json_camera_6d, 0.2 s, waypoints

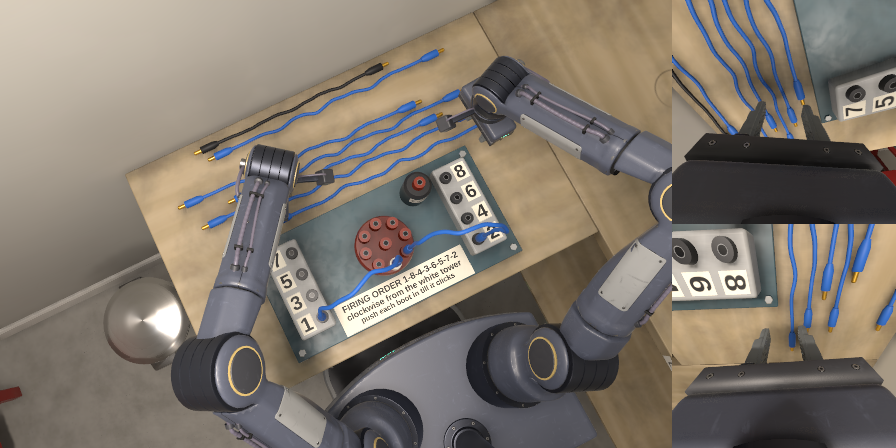R 277 -190 1098, 9 11 99, -49 -86 14, 40. L -114 -48 1078, -7 16 98, 2 99 -16, 52. Base. Camera 1138, 0 -16 -99
{"right": {"position": [0.277, -0.190, 1.098], "rotation": [-0.868, 0.496, 0.022, -0.489, -0.861, 0.142], "gripper": 0.040}, "left": {"position": [-0.114, -0.048, 1.078], "rotation": [0.997, -0.009, 0.077, 0.021, 0.988, -0.156], "gripper": 0.052}, "base": [0.000, 0.000, 0.000]}

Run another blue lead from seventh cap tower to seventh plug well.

{"right": {"position": [0.266, -0.228, 1.116], "rotation": [-0.845, 0.513, 0.152, -0.496, -0.857, 0.137], "gripper": 0.040}, "left": {"position": [-0.144, -0.058, 1.090], "rotation": [0.971, -0.070, 0.227, 0.107, 0.982, -0.156], "gripper": 0.052}, "base": [0.000, 0.000, 0.000]}
